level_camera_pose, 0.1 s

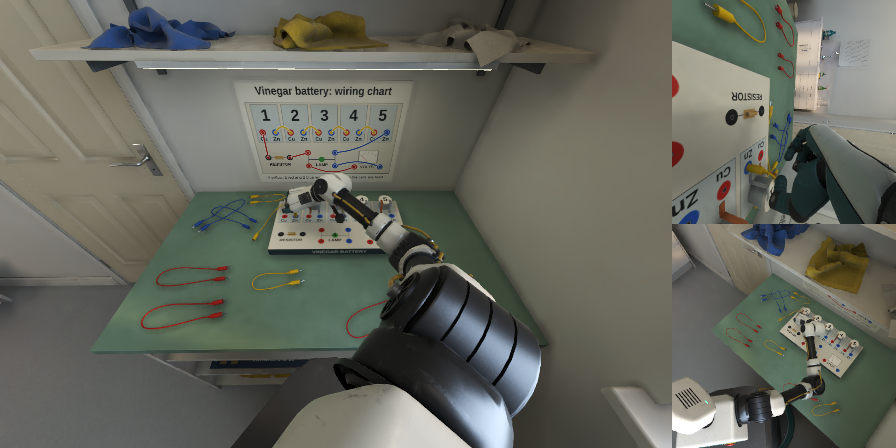R -149 553 631, -37 68 64, -86 0 -50, 12, tips 18 28 106, 17 66 108, 7 43 74, -10 40 66, -21 39 59. Base. Head -50 45. Camera 1503, 1 71 70, 100 -1 0
R463638408463568564414500450012t500500500i500500500m500500500r500500500l500500500 B500500500 E500500

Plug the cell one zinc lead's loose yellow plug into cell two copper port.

R460632406467573559411498454013t499499500r500500501l501501499
